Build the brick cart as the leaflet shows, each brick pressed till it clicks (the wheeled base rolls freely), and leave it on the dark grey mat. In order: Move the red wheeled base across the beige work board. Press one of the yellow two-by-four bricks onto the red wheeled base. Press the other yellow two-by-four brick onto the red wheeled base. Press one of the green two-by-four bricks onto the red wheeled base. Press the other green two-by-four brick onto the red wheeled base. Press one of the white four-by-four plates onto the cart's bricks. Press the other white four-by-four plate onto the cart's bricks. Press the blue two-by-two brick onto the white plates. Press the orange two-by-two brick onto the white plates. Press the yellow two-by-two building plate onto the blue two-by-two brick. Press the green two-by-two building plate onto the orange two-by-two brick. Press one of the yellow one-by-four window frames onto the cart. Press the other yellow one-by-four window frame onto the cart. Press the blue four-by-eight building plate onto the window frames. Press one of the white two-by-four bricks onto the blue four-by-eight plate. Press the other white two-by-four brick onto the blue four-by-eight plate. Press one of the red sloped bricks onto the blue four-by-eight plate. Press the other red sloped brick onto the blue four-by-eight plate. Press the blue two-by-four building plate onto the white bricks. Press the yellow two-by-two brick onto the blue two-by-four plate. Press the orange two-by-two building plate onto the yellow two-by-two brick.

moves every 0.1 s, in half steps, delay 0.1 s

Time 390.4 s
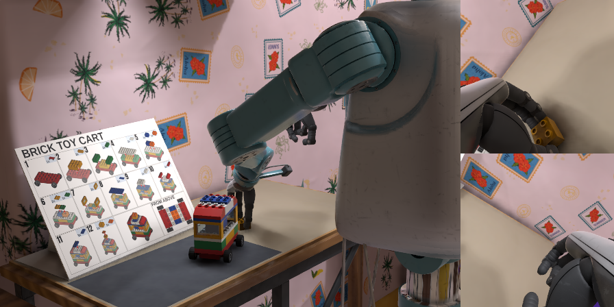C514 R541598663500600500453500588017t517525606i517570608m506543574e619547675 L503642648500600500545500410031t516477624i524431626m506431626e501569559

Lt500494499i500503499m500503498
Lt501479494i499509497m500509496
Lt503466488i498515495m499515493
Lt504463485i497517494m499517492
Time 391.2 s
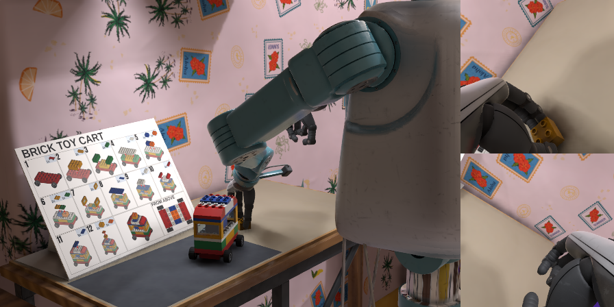C514 R541598663500600500453500588017t517525606i517570608m506543574e619547675 L503642648500600500545500410025t515474624i523434626m506434625e501569559

hold
L500496500
L498472496500506500500
L496444489500512500500
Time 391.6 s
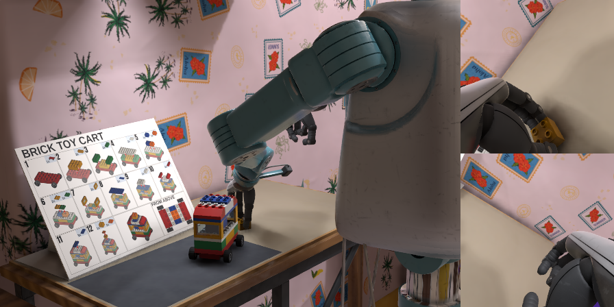C514 R541598663500600500453500588017t517525606i517570608m506543574e619547675 L503642648500600500545500410025t515475624i524434625m507434625e501569559

L490426474500522500500
L485420460498532499500
L482410452498536499500e430440447
L480404448498536499500e432432444
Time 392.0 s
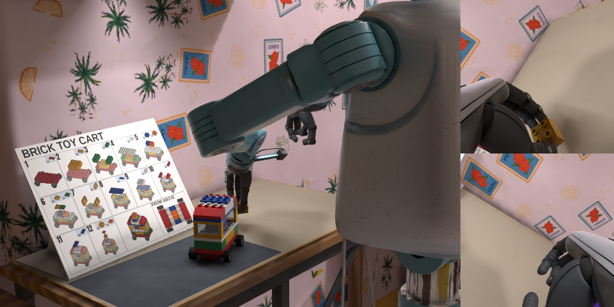C514 R541598663500600500453500588017t517525606i517570608m506543574e619547675 L501628643500600500530500405025t515474624i524434625m507434625e489562551

L479402443498538499500e440432440
L477408436497540498500
L472428422497540498500
L466456410497536498500
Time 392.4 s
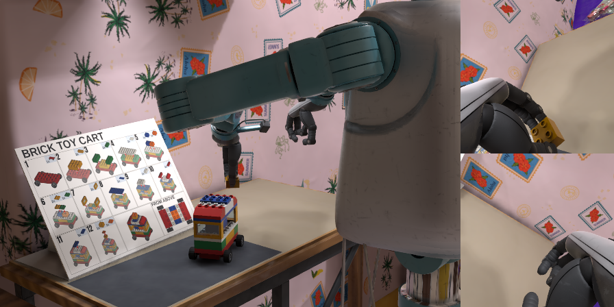C514 R541597663500600500453500588017t517525606i517570608m506543574e619547675 L496608631500600500503500400025t515475624i524434625m507434625e477549538

L466486410500530497500
L470506418500526497500
L477524439498522499500
L484532462498520499500
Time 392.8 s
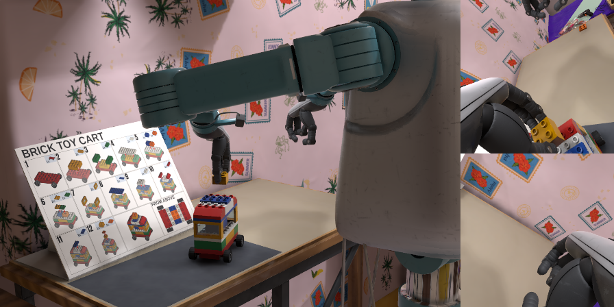C514 R541598663500600500453500588017t517525606i517570608m506543574e619547675 L490603613501600499480499402025t515475624i524434625m507434625e471544520

L494524482498512499500
L498510493498504499500
hold
hold
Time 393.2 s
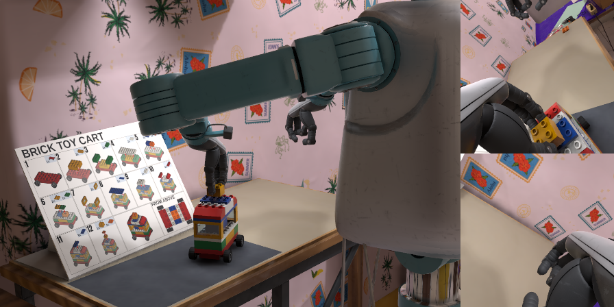C514 R541598663500600500453500588017t517525606i517570608m506543574e619547675 L488608608501600499471499404025t515475624i524434625m507434625e471546516

hold
L499504504499500502500
L499508504
hold
L500504500
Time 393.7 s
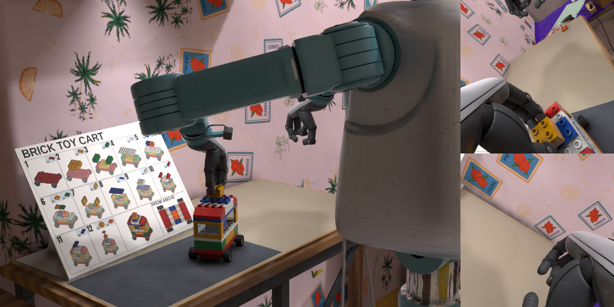C514 R541598663500600500453500588017t517525606i517570608m506543574e619547675 L488608608501600498471498404025t515475624i524434625m507434625e471546517

L499504502
L499506502
L500510503
L500512500e499498504
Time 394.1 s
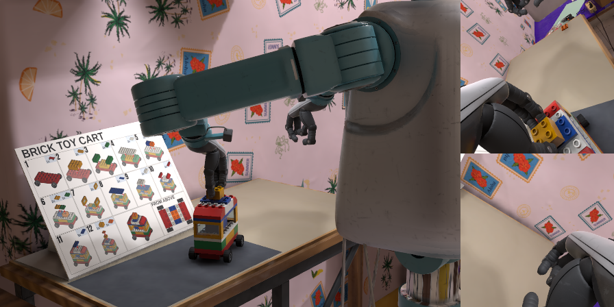C514 R541598663500600500453500588017t517525606i517570608m506543574e619547675 L488609609501600498471498404025t516475624i524434625m507434625e471547517

L498516499
L498520496
L500520497
hold
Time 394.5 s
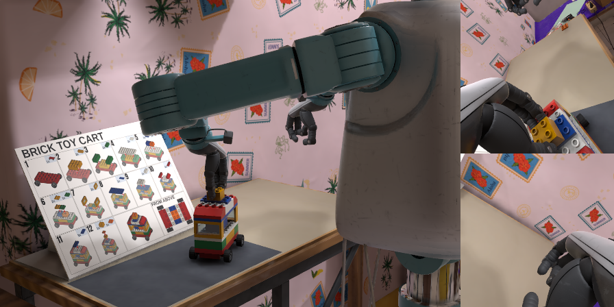C514 R542598663500600500453500588017t517525606i517570608m506543574e619547675 L488610609501600498471499404025t516475624i524435625m507434625e471547518

L498508496
L498504496
L500502497
hold
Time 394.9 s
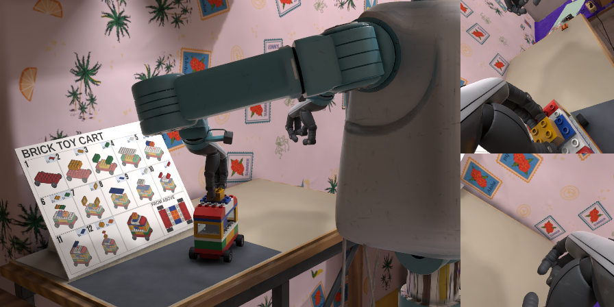C514 R542598663500600500453500588017t517525606i517570608m506543574e619547675 L488610609501600498471498404025t516475624i524435625m507434625e471547518

hold
hold
R516478515500492500500t500499500 Lt502480495i499509498m499509497
R536458531500484500500 Lt501500500i500501500m500501500
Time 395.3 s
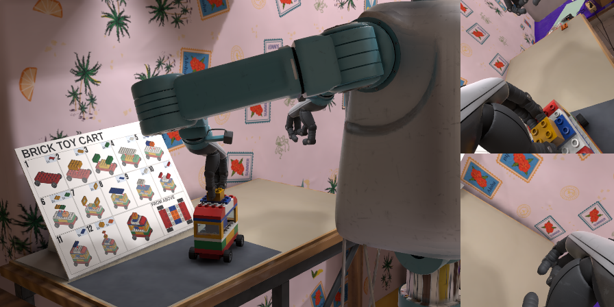C514 R541597663500600500453500588017t517525606i517570608m506543574e619547675 L488610609501600498471498404025t516475624i524435625m507435625e471547518

R560464550502472501500 Lt500501500i500499500m500499500
R577486563500462500500 Lt500501500i500498500m500498500
R590498576500458500500 Lt500501500i500498500m500498500
R597502581500458500500 L498498499t500502500i500497500m500497500
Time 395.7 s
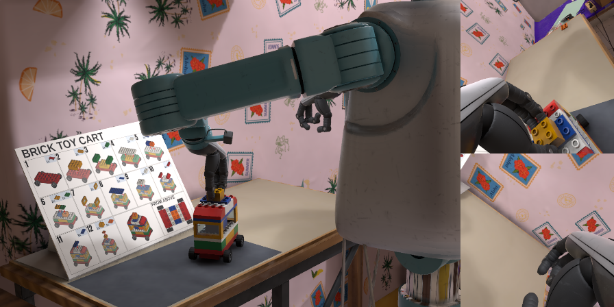C514 R553591673500600500437500578018t517524606i517570608m506543574e639540675 L488610609501600498471498404030t516477625i524433625m507433625e471547518

R598510582498458499500 L497476495500498500500t500507500i500492500m500492500
R593524579500456500500 L490454487500496500500t500505500
R573562563500454500500 L476452466502494501500t500503500i500495500m500495500
R548598543502452501500 L462460445502492501500
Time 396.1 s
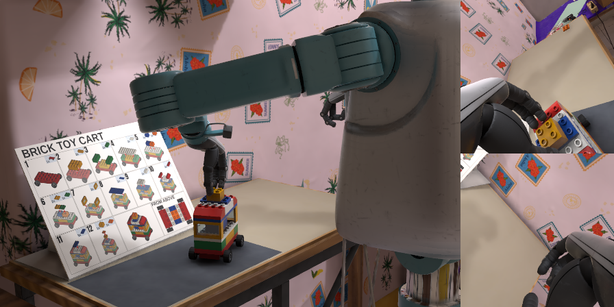C514 R573594690501600500416501554018t517524606i517570608m506543574e665533666 L487606607501600498473498404041t516482625i524426625m507426626e471544516

R524622521502454501500 L457474435502492501500t500499500
R510626510500458500500 L457480438503494500500
R506620505500462500500e453538521 L464486446501496498500
R505608504502466501500 L472490455500498500500
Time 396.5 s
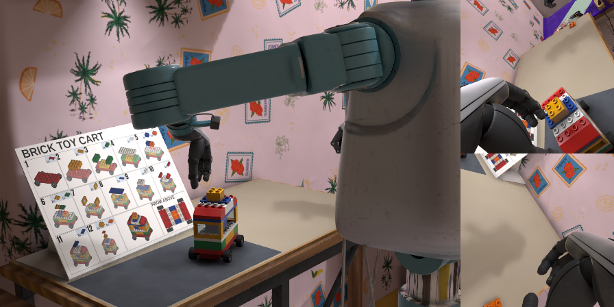C514 R580617696500600500403500525018t517524606i517570608m506543574e663537666 L478599595500600500478500402042t516482625i524425625m507425626e471541501

R502590504502472501500 L484494475
R503574500500478500500 L495498491
R502542501502486501500
hold
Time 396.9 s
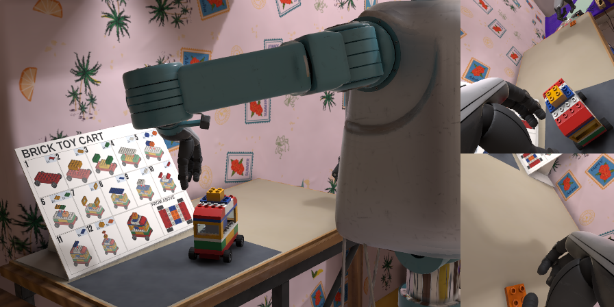C514 R581637696500600499400500504018t517524606i517570608m506543574e654547669 L475598589500600500479500402042t516482625i524425625m507425626e472539495

hold
hold
hold
R500518503500500497500
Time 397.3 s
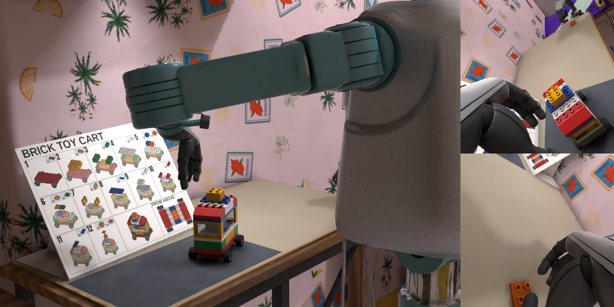C514 R581639696499600500400499502018t517524606i517570608m506543574e654548669 L475598589500600500479500402042t516482625i524425625m507425626e472539495

R500536503
R499538502
R500528500
R500514500
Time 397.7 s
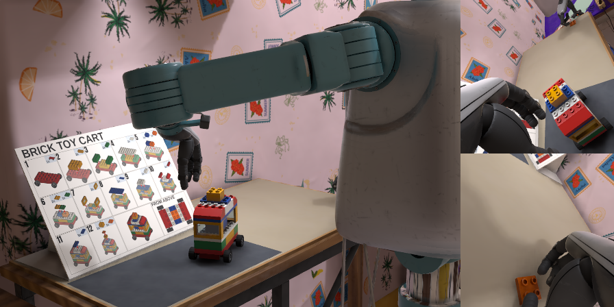C514 R581644697501600500400501502018t517524606i517570608m506543574e651552669 L475598589500600500479500402042t516482625i524425625m507425626e472539495

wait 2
Rt500503500i500497500
Rt500505500i500495500
hold
Rt500500499i500499500
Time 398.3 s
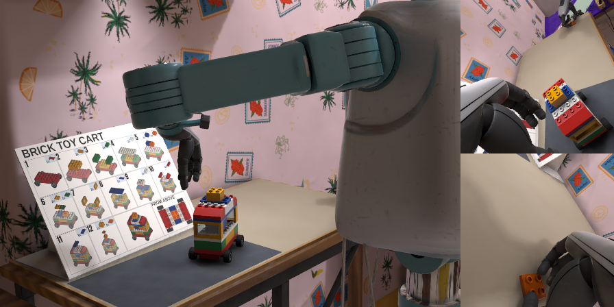C514 R581646697500600500400500502015t517525607i517568608m506543574e651553668 L475598589500600500479500402042t516482625i524425625m507425626e472539495

Rt500506497i501494497m500500499
Rt501513495i502487494m500500497
Rt502518493i503484492
Rm500500497
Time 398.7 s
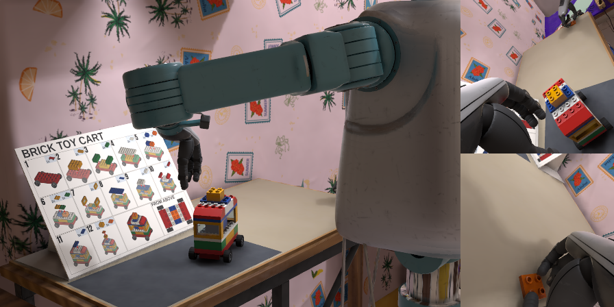C514 R581646697500600500400500502015t517525607i517567608m506544572e651553668 L475598589500600500479500402042t516482625i524425625m507425626e472539495

Rt502519492i503483492m500500497
Ri503483491m500500497
Rm500500497
Rm500500497
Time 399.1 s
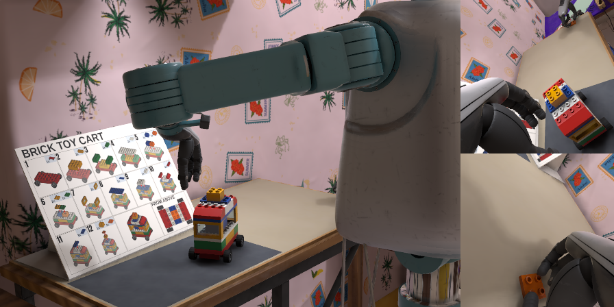C514 R581646697501600500400501502015t517525607i517567608m506544568e651553668 L475598589500600500479500402042t516482625i524425625m507425626e472539495

hold
Rm500500497
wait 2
R489476491500498500500m500501498 L482500481500498500500
R476452479500494500500 L464500462
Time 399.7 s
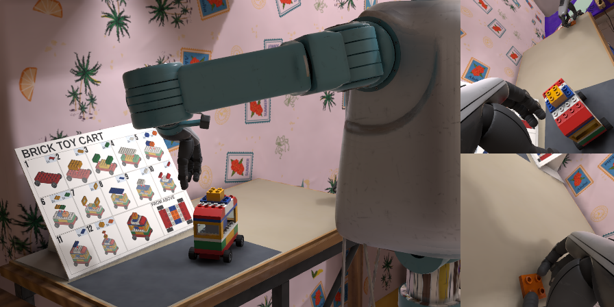C514 R581646697501600500400501501015t517525607i517567608m506544565e651553668 L474598589500600500479500402042t516482625i524425625m507425626e472539495

R453448456500490500500 L454500449
R434460435500488500500 L452500447
R420468424498486499500e461486517 L456498453
R415468420498486499500 L465500460
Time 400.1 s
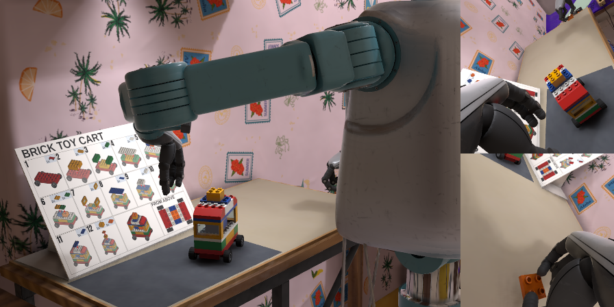C514 R570636686501600500400501494016t517525607i517567608m506545563e650548670 L465597578500600500480500402042t516482625i524425625m507425626e474539488

R413466419497488500500 L480500477
R415466418497488500500 L492500491
R415464420500488500500
R415464420500488500500
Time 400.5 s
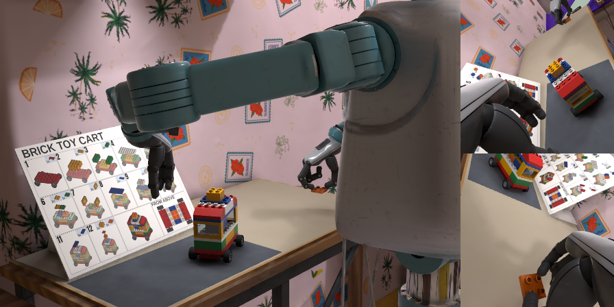C514 R552629669501600499401501484016t517525607i517567608m506545563e640547673 L461597574500600500480500402042t516482625i524425625m507425626e475538484

R415466418500488500500
R415468418500488500500e418504501
R413466419499488502500
R415466420497488500500
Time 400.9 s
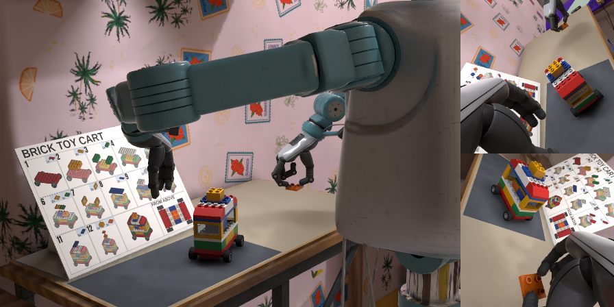C514 R533622652501600500403501476016t517525607i517567608m506545563e624549674 L461597574500600500480500402042t516482625i524425625m507425626e475538484

R416466419498488499500
R416464419500488500500
R416466419500486500500e403492472
R415466420500488500500e400488465
